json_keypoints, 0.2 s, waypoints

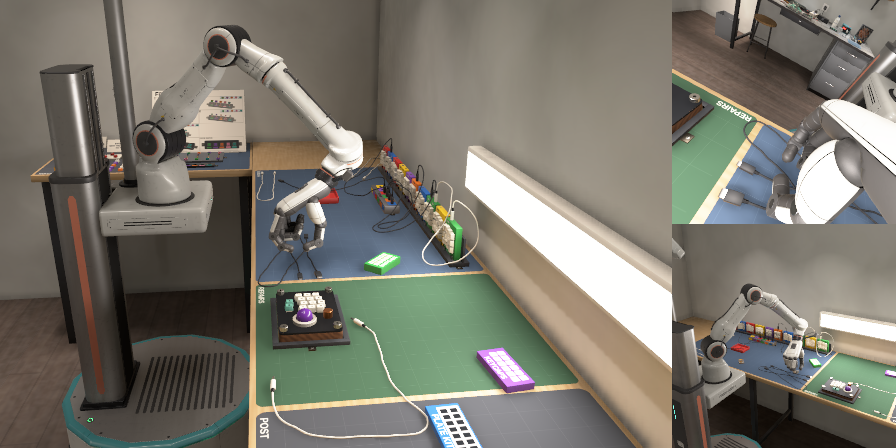R 436 -323 49, 1 -19 -98, -100 -1 -1, 8, tips 24 45 155, 25 88 157, 9 62 106, -14 57 94, -31 55 84. Base. Camera 352 -1754 659, 12 93 -35, 99 -12 1
{"arm": {"points": [435.3, -300.9, 166.7, 450.6, -323.1, 48.9, 422.1, -323.5, 48.7], "thumb": [24.4, 45.2, 155.1], "index": [25.3, 88.3, 156.5], "middle": [9.2, 61.7, 105.5], "ring": [-14.1, 57.2, 94.0], "little": [-30.6, 55.2, 84.4]}, "base": [0.0, 0.0, 0.000]}

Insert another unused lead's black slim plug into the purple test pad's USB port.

{"arm": {"points": [435.1, -305.5, 163.8, 450.3, -327.8, 46.0, 421.9, -328.1, 45.8], "thumb": [24.5, 45.7, 155.0], "index": [25.3, 87.9, 156.5], "middle": [9.2, 61.7, 105.2], "ring": [-14.1, 57.3, 93.5], "little": [-30.0, 55.2, 84.2]}, "base": [0.0, -0.1, 0.000]}
